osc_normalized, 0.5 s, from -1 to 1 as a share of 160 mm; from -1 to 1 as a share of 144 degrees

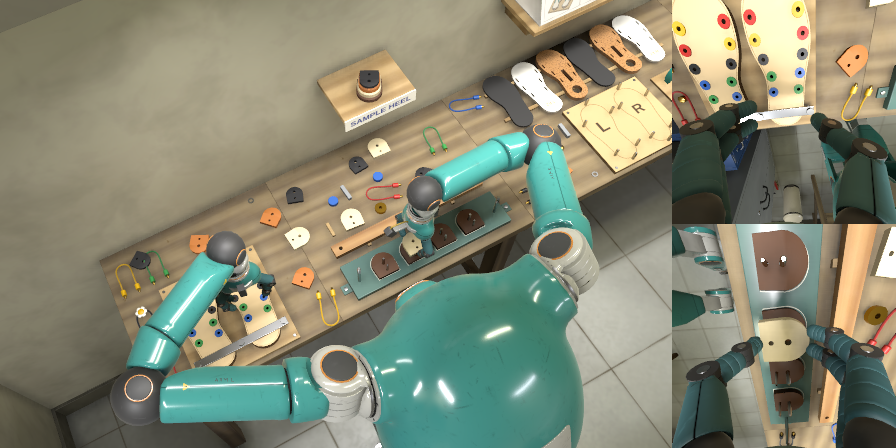R 342 -99 71, 4 2 -100, 100 0 4, 47, tips 0 -32 145, 12 33 146, -12 33 146. L 374 303 143, 0 0 -100, -18 -98 0, 59, tips 0 39 146, 12 -37 147, -12 -38 147. Base. Camera -219 316 1475, 44 -17 -88, -47 -88 -6

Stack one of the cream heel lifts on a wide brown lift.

[-0.003, -0.001, -0.048, 0.001, 0.001, 0.000, 0.48, 0.000, 0.000, 0.000, 0.000, 0.000, 0.000, 0.000, 0.000, 0.000, 0.000, 0.000, 0.000, 0.000, 0.000, 0.000, 0.07, 0.000, 0.000, 0.000, 0.000, 0.000, 0.000, 0.000, 0.000, 0.000, 0.000, 0.000, 0.000]
